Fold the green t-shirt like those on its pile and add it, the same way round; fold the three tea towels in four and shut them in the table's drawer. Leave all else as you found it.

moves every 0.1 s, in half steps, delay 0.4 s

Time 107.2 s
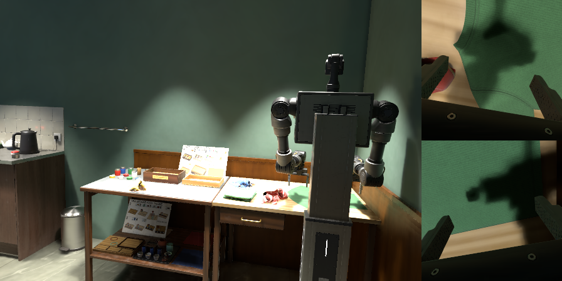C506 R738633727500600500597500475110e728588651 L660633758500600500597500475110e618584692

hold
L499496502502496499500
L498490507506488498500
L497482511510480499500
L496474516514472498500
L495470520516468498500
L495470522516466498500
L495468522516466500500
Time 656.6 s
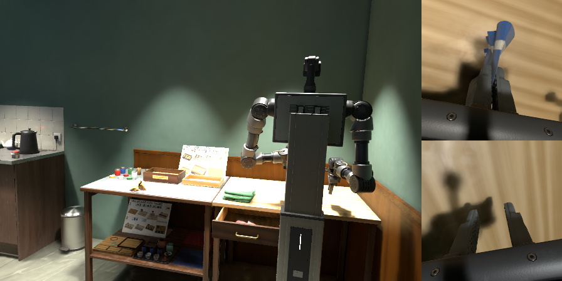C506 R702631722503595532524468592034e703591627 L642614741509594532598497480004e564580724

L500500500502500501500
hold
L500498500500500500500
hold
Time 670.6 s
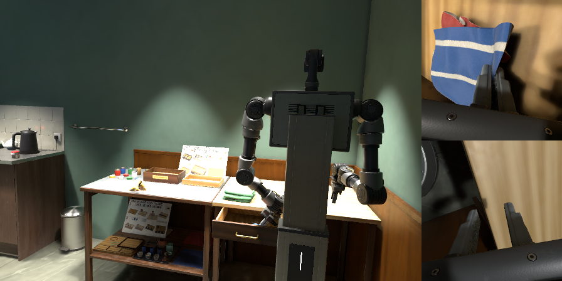C506 R688631675503595532524468592034e690591580 L581677674447580527578559478004e552590650

L502496499502500499507
hold
L500496500501500502506
L502496499
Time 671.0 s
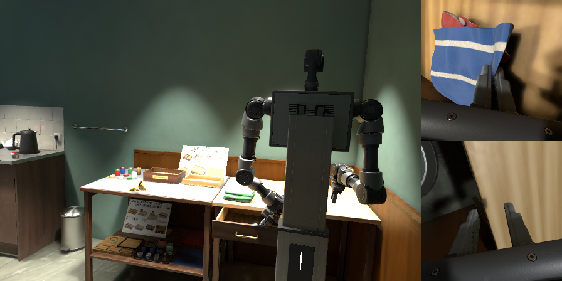C506 R688631675503595532524468592034e690591580 L581677674447581527578558478004e552590650

L504496499500500500511
hold
L501496498
L505488497501500498500
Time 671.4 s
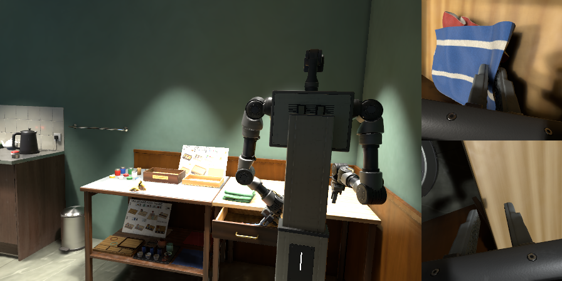C506 R688631675503595532524468592034e690591580 L581676674447580528578559479011e552590650

L511480495501502496503
L513478495501502496500
L513476495501502496500
L513476493503502495500
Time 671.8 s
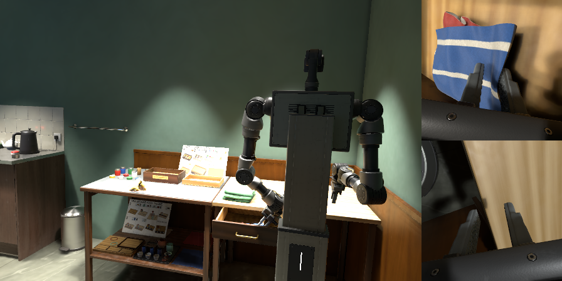C506 R688631675503595532524468592034e690591580 L582675674447580528578559479022e553590651

L513478495501502496500
L507488494
L502496499499500498500
hold
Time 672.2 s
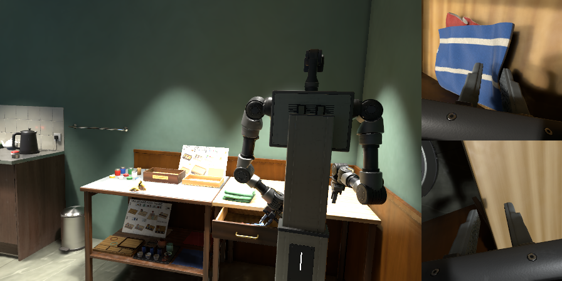C506 R688631675503595532524468592034e690591580 L584671672451582529580556478025e551589655

hold
hold
L496486499498500494509
L489470497499498490516
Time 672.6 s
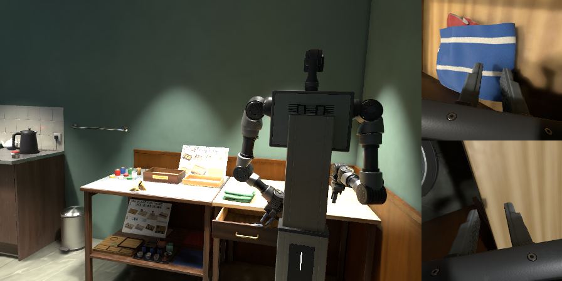C506 R688631675503595532524468592034e690591580 L586668672452583530581554478025e550588659

L484462496498498486500
L485464498496498486519
L487464497496500486500
L487464497496500486508e464478530
L486464495496500486500
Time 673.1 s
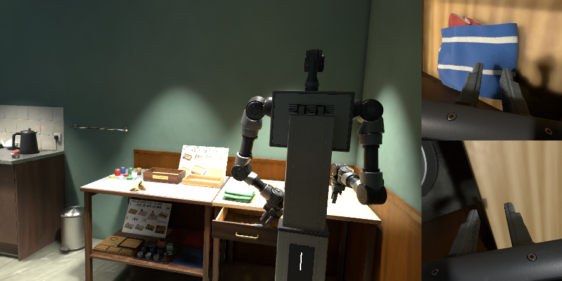C506 R688631675503595532524468592034e690591580 L585666671455585529583551478029e547586661

L487466497496498486509
L478468493495498489500
L470470487496498491510
L467472484494500493500
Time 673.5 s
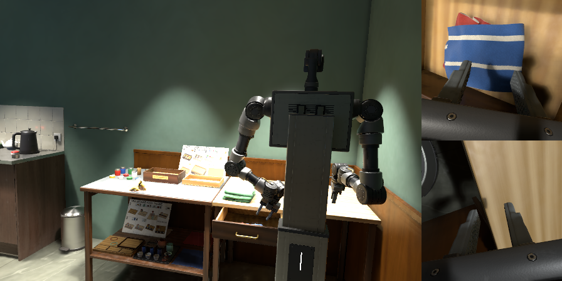C506 R688631675503595532524468592034e690591580 L582658671464589527588542477056e538582668

L467472484494498493510
L466472482492498494500
L464472482494498493510
L465472484494500493500
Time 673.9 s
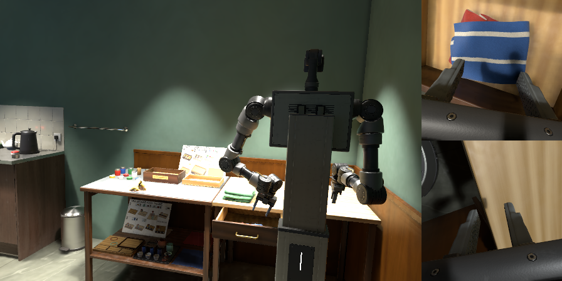C506 R688631675503595532524468592034e690591580 L577651669472593524591534477075e530577672

L465472484494500493510
L467472484492498494500e457476493
L469472485494498493500e458478490
L481482491e473486493
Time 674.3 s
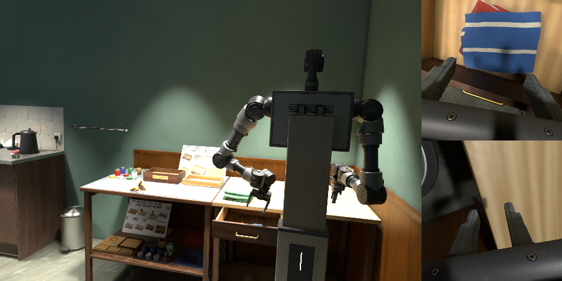C506 R688631675503595532524468592034e690591580 L570645665476595519593528476095e520572673

L493494496499500498500e491496496
L500500500e500502500
Le502502501
hold
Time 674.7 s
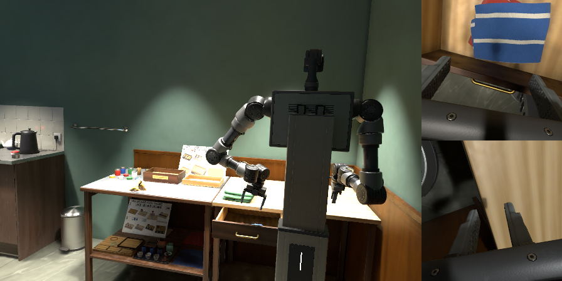C506 R688631675503595532524468592034e690591580 L564639662481597514594522476105e511567671

hold
hold
hold
L516496514501500498500
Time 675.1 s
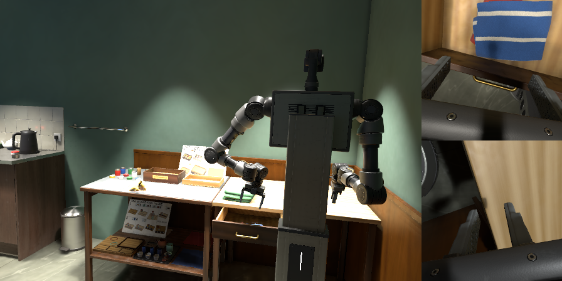C506 R688631675503595532524468592034e690591580 L563638662482597514595521476105e509566671

L533490531504500493500
L550484547508500490500
L561480559512500489503
L565476566513500486500e525508516
L563472566513500486500e521508511
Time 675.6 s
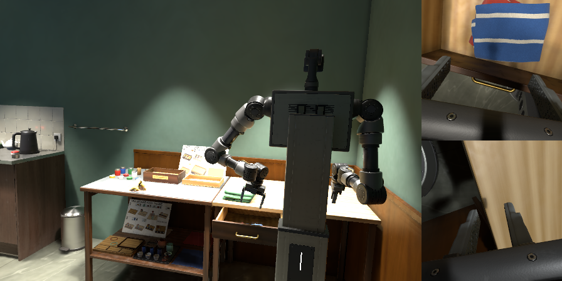C506 R688631675503595532524468592034e690591580 L565638664483597515595520476105e510567671

L559468567513498486500e523506517
L557464568513498486500e527502524
L553462569513498486500e527498526
L550458572513498488500
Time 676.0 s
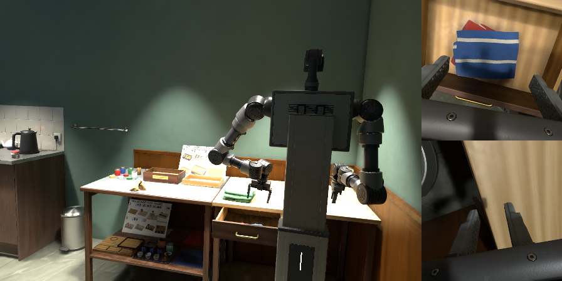C506 R688631675503595532524468592034e690591580 L577634676492597522596513477108e515568674

L546456573513498488500
L541454570513498488500
L531462554512498491500e510502506
L521472540509498494500e506502500
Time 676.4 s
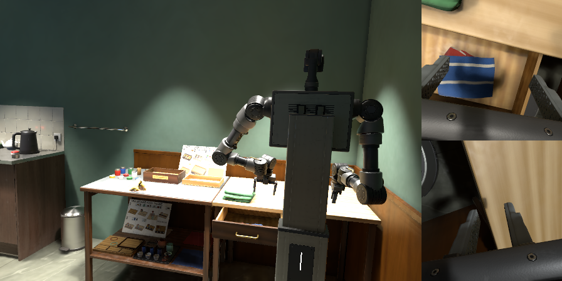C506 R688631675503595532524468592034e690591580 L588626690500595531598506480108e520569679

L509486520e502502499
hold
hold
hold
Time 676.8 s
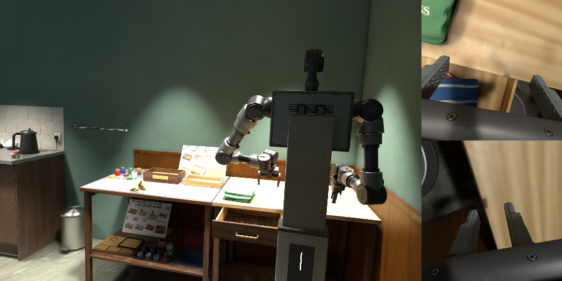C506 R688631675503595532524468592034e690591580 L596618703507592539598501481108e524568682

hold
L501500502
L502494508501498498500
L506488517503496497500e501502498
L509480527505496495500e503504495
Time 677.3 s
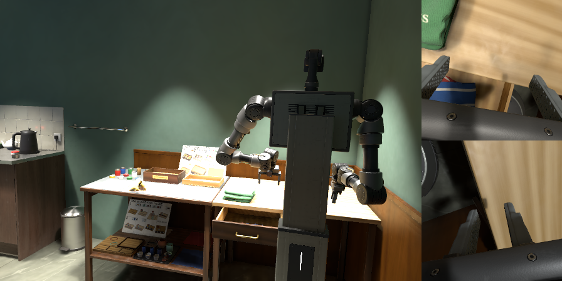C506 R688631675503595532524468592034e690591580 L597616704507592540598500482108e525569682

L511476532505496495500e504506493
L511468541506494492500e504508493
L509462551508492492500e506510492
L505456559510492489500e506510490
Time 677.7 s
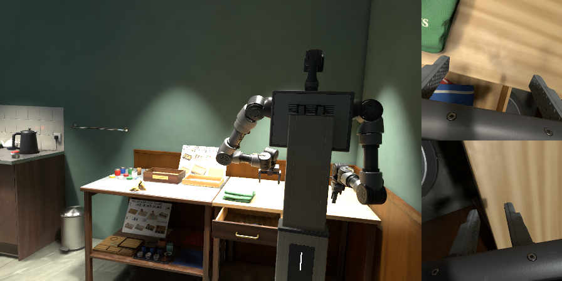C506 R688631675503595532524468592034e690591580 L598615707508591541599499483108e525569682

L498452565512490491500e505510486
L487446570512486491500e504510484
L476442573512484491500e504512484
L464440576514484490500e504512484
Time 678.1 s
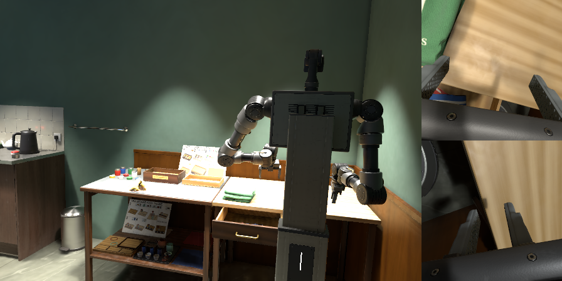C506 R688631675503595532524468592034e690591580 L600609714511589545599495487108e526570680

L449442575514482490500e502512483
L436442572513480493500e501512481
L421444568513478495500e500512477
L407448562511476495500e498512476
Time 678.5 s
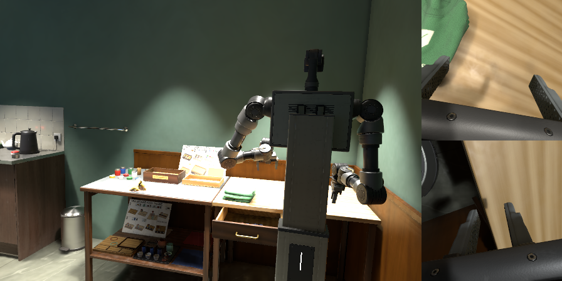C506 R688631675503595532524468592034e690591580 L597597730512584553599488497108e527573677

L394452555512476497500e496512476
L386458544510476497500e494510477
L376464532508474500500e491508473
L369468522506472500500e490508471
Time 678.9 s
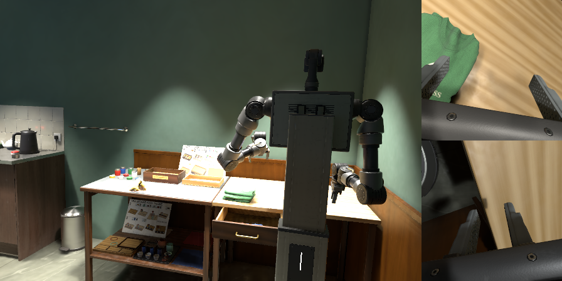C506 R688631675503595532524468592034e690591580 L582585745508578562598482509108e528576673

L371476511507474502500e490510471
L372482500505474503500e491508473
L378486493503476503500e489506474
L384490485501478504500e489504474
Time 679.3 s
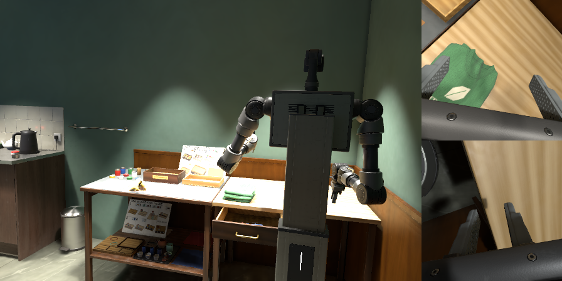C506 R688631675503595532524468592034e690591580 L558576753499574567595479525108e528578668

L394492480501480504500e490504476
L405496475501480504500e488504476
L419498476501484502500e489504480
L434498478499486502500e492502484
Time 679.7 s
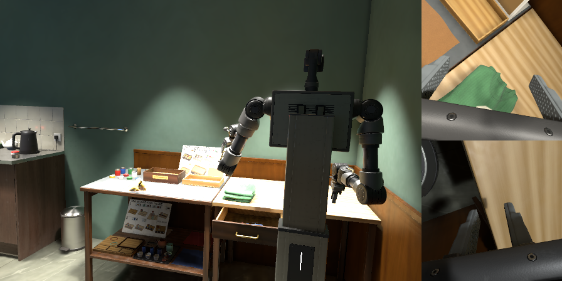C506 R688631675503595532524468592034e690591580 L533573753486573567589479540108e528581662

L449498480499490502500e492502486
L465500484499492502500e493500487
L481500492501496502500e494500493
L491500498
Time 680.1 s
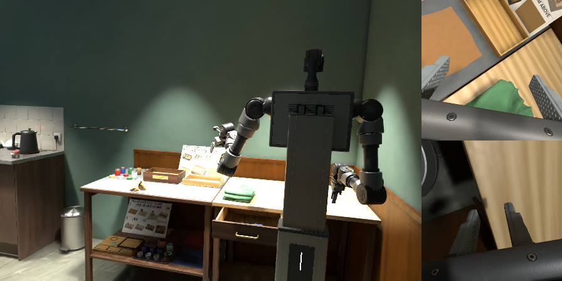C506 R688631675503595532524468592034e690591580 L514572748477572565584480551108e527582658

hold
hold
L498500499
L479504491498496501500
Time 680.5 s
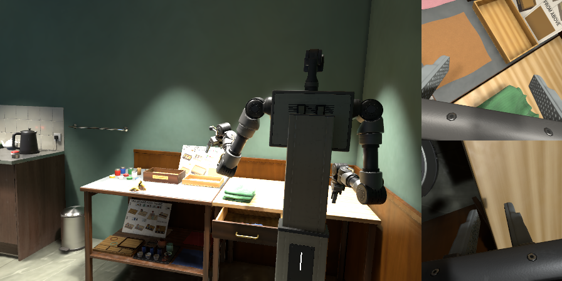C506 R688631675503595532524468592034e690591580 L507572746473572564582482555108e526582656

L458512482494490500500
L431518473492486500500
L414522465490482501500
L408528456490482501500
L411530451487482499500
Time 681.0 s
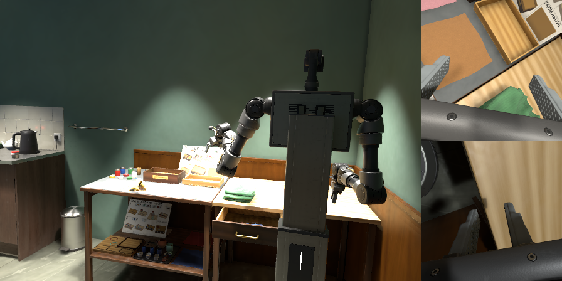C506 R688631675503595532524468592034e690591580 L506572745473572563581482555108e526582656

L414532446487482499500
L417530443487482499500
L423534435489482497500
L426536430488482495500
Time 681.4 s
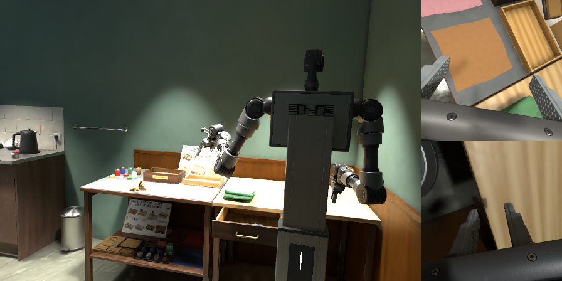C506 R688631675503595532524468592034e690591580 L490577738466576555575486565108e523582653

L432538429488484495500
L436540428488484495500
L441542424488484493500
L446540421488484493500
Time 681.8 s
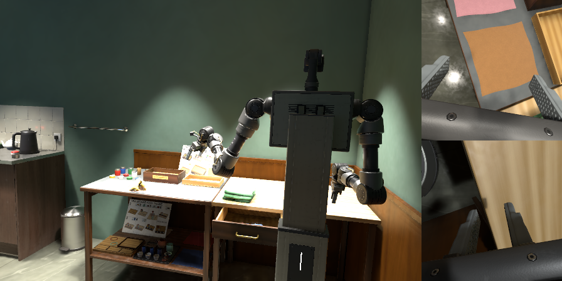C506 R688631675503595532524468592034e690591580 L472584727461581544566491575108e521582649

L452542418490486492500
L455544415490486492500
L461544413489486490500
L467544412489486490500
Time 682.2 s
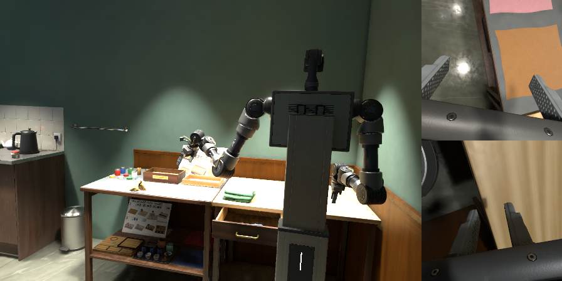C506 R688631675503595532524468592034e690591580 L459592712461586532556495582108e521583646

L470544411491486490500
L475544411491486490500
L483546409493488487500
L487546410493488487500
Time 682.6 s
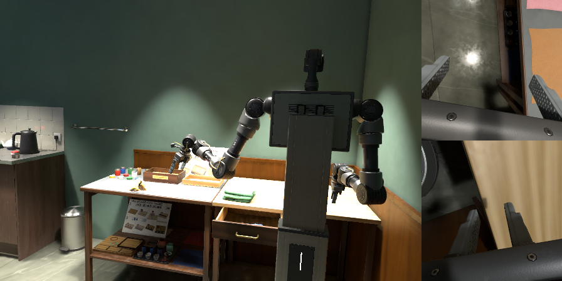C506 R688631675503595532524468592034e690591580 L449601694464590522548498588108e522584642

L491536428494490491500
L493524450497494495500
L497514474497496497500
hold
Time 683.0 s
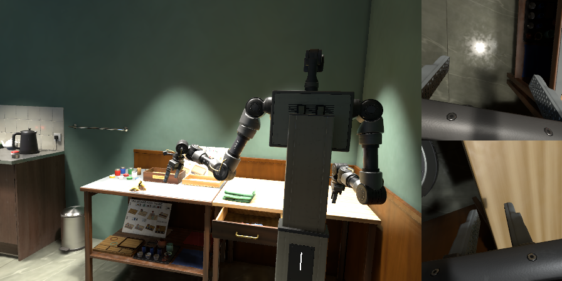C506 R688631675503595532524468592034e690591580 L444610676470594514539499592108e523584638

hold
hold
hold
hold
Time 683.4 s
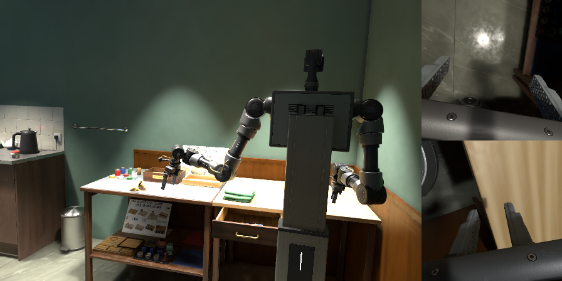C506 R688631675503595532524468592034e690591580 L442616665474596510535499594108e524585636

hold
L500498500
L499498498
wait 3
L514500521498508501500
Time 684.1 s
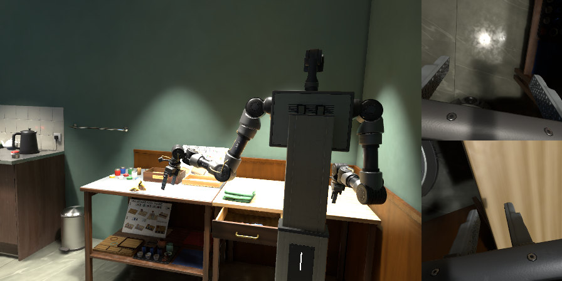C506 R688631675503595532524468592034e690591580 L442616664474596509534500594108e523585635

L528502544496516501500
L544502567493526504500
L556502580491532504500e509504494
L567504584493534504500e509504494
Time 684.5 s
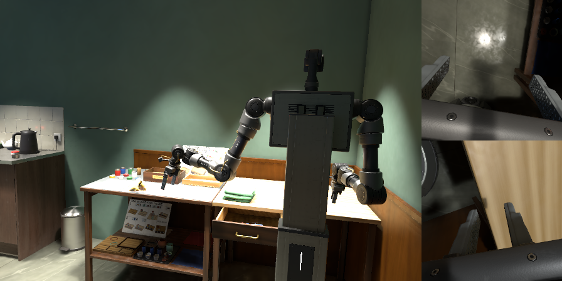C506 R688631675503595532524468592034e690591580 L442616664474596509535500594108e523585635

L573506580494534502500e512506497
L576508575494534502500e516506498
L579508572494534502500
L586510567494532502500
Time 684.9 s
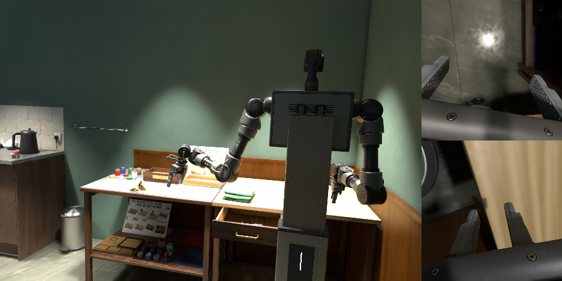C506 R688631675503595532524468592034e690591580 L452616679473596509552507585108e525586634

L592512561496532501500
L595512554496532499500
L596510551498532499497
L599510546498530499500
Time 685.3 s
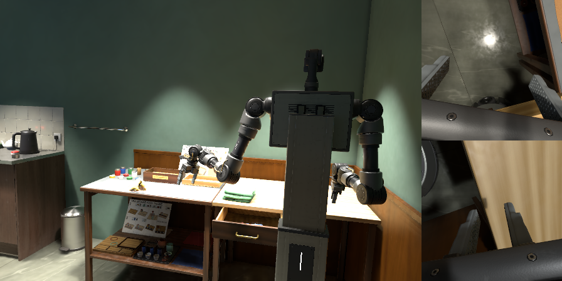C506 R688631675503595532524468592034e690591580 L468618694474596511570511570108e528587633

L601510540498530499500
L604512535497530497500
L607510530499530496500
L607510524499530496500
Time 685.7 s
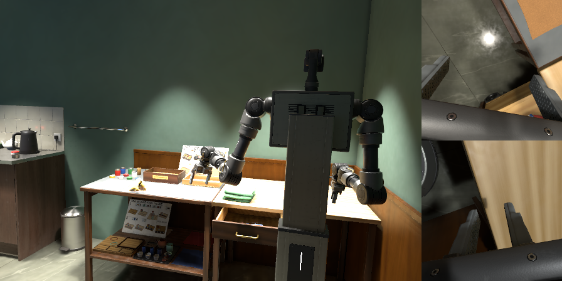C506 R688631675503595532524468592034e690591580 L488621705476596513584514553108e530588632

L610508517499530496500
L609508513499528496500
L610506509499528496497
L610504502498528494500
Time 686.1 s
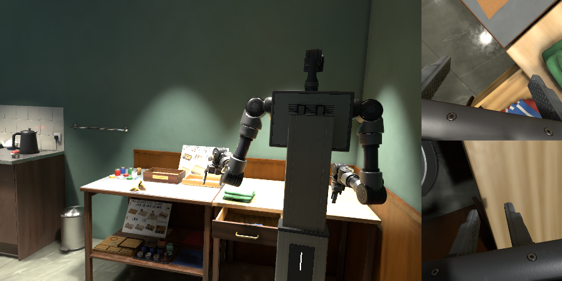C506 R688631675503595532524468592034e690591580 L507623711480597515592514536105e533589631

L612502495500528494500
L613502491500528494500
L609500488500528494500
L609498482500528492500e520504497
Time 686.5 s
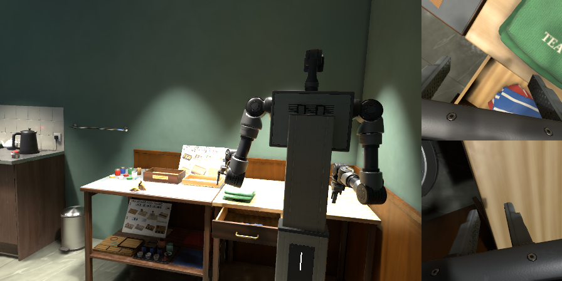C506 R688631675503595532524468592034e690591580 L532625714486597518598512514105e536589630

L607496476500526492500
L606494470500526492500
L605492468500526492497
L604490462500526492500
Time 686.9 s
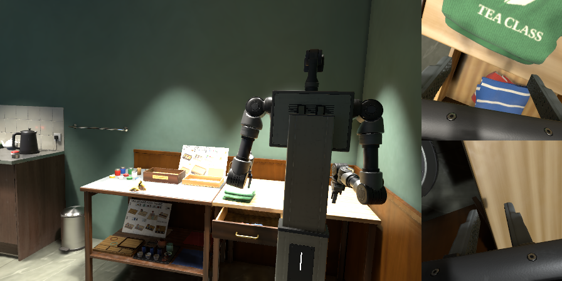C506 R688631675503595532524468592034e690591580 L552625712492598520600509496102e539590629

L600486457499526490500
L601484453499526490500
L595484452501524489500
L575488462500520492500
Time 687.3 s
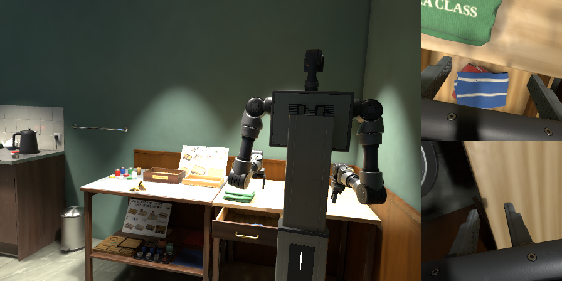C506 R688631675503595532524468592034e690591580 L577623705502598521597503475101e542591628

L555492471500514494500
L528496487499508496500
L509498496
hold
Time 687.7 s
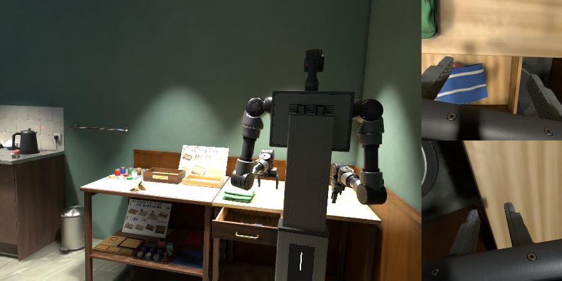C506 R688631675503595532524468592034e690591580 L597620696512597520591497458099e546591627

hold
B496500503
B485500509
B470500519
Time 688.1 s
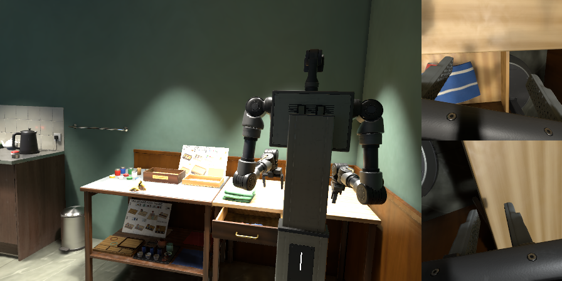C506 R688631675503595532524468592034e690591580 L602620693515597519589495454099e549592626

L497496490502500499500 B457499528
R496494491 L495496489 B447498535
B443498536
B444498534
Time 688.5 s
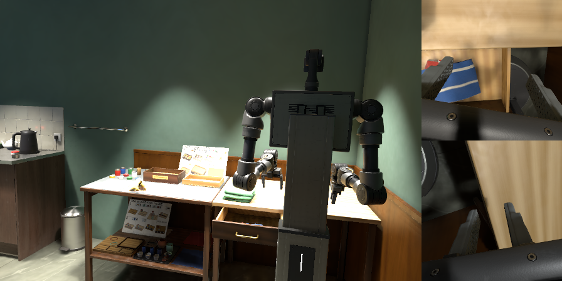C506 R686632673502595532523469592034e689591578 L600620690515597518589495455099e548592622

B451499530
B463499523
B479500514
R502502506 L502502506 B493500506
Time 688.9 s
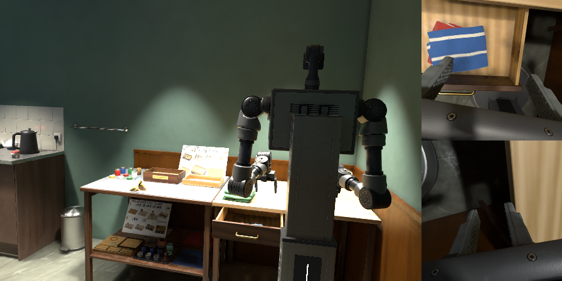C506 R672631656499595533513468594034e686591565 L585620665513597521593495465099e541592595

B500500505
B502500512
B502500522
B502500530
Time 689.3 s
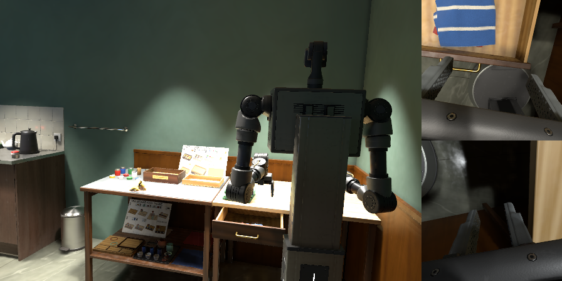C506 R665631646497594533508467594034e684591555 L577619649512597522595495470099e537592574

R497498497 B502500536
L498500501 B502500543
B503500550
B504500556
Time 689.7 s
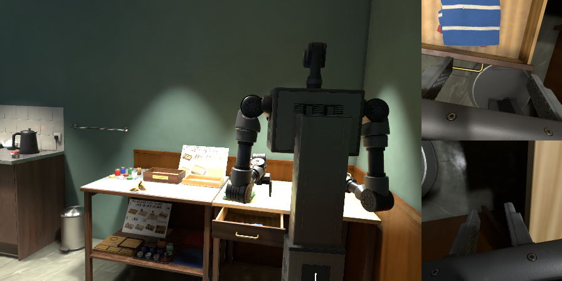C506 R662631650496595532504468595034e684591557 L574620650511597522597495474099e536592572

L499500498 B504500562
R498500499 B504500567
B504500572
B504500574
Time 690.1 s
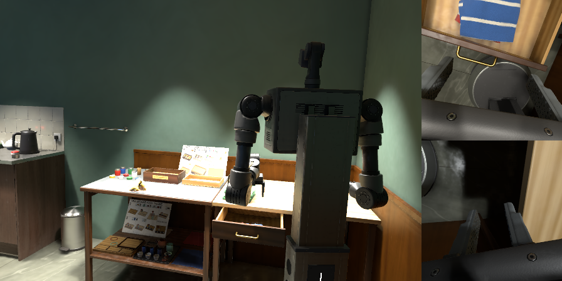C506 R649631657491595531491468594034e683591567 L562620645508597523599495487099e535592564

B505500578
L500500500 B505500583
B505500585
L498500499 B505500586
